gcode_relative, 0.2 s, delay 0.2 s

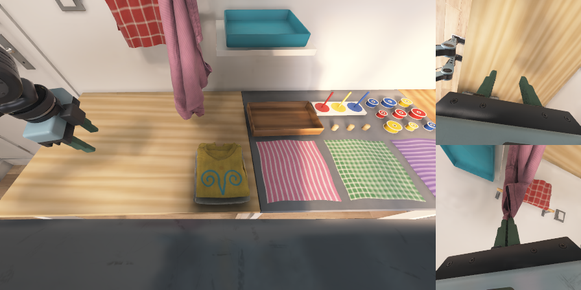R 573 90 599, 85 2 -53, -31 82 -48, 2. L 418 334 212, 18 1 -98, 97 19 17, 50. Base. Head 0 55. Camera 170 -1 536, 57 0 -82, 0 -100 0

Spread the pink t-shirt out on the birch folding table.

T1 G91 G1 X0.0 Y0.0 Z0.0 A0.0 B0.0 C0.0 S0.0
M100 (base) -2.3 18.5 0.0
